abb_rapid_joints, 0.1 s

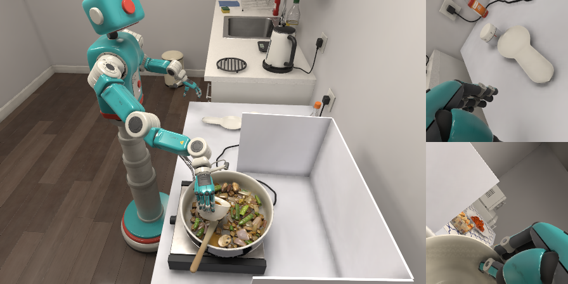R joints 55 41 -16 39 -25 -60 77, 406 -517 230, 15 -50 -85, 13 -85 52, 0, tips 11 26 82, 14 33 83, 2 32 82, -8 28 79, -17 30 72. L joints -19 44 1 128 24 -64 28, 269 221 116, 0 0 -100, -100 0 0, 63, tips 10 8 81, 14 -69 82, 3 -70 83, -8 -70 80, -19 -69 68. Torso joints 432. Camera 424 -909 813, -3 75 -66, 100 5 1
T_ROB_R: MoveAbsJ [54.9,41.2,-16.3,39.4,-25.3,-59.9,77.1], vmax, fine, tool0;
T_ROB_R: g_MoveTo 0.0;
T_ROB_R: Set_thumb [10.5,26.0,81.6];
T_ROB_R: Set_index [14.1,33.1,82.9];
T_ROB_R: Set_middle [2.5,32.2,81.7];
T_ROB_R: Set_ring [-7.9,28.1,79.3];
T_ROB_R: Set_little [-17.4,30.1,72.4];
T_ROB_L: MoveAbsJ [-19.2,44.3,0.7,128.4,24.2,-63.6,28.4], vmax, fine, tool0;
T_ROB_L: g_MoveTo 63.4;
T_ROB_L: Set_thumb [9.9,7.6,81.3];
T_ROB_L: Set_index [13.9,-69.4,82.1];
T_ROB_L: Set_middle [2.6,-69.7,82.7];
T_ROB_L: Set_ring [-8.3,-70.3,80.2];
T_ROB_L: Set_little [-18.6,-68.6,67.6];
Set_torso [432.0];

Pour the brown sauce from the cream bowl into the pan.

T_ROB_R: MoveAbsJ [54.0,41.0,-17.5,40.6,-27.1,-59.9,77.9], vmax, fine, tool0;
T_ROB_R: Set_thumb [15.2,61.8,51.5];
T_ROB_R: Set_index [9.9,6.3,63.2];
T_ROB_R: Set_middle [4.4,17.4,69.9];
T_ROB_R: Set_ring [-7.7,28.2,79.0];
T_ROB_R: Set_little [-17.3,30.1,72.6];
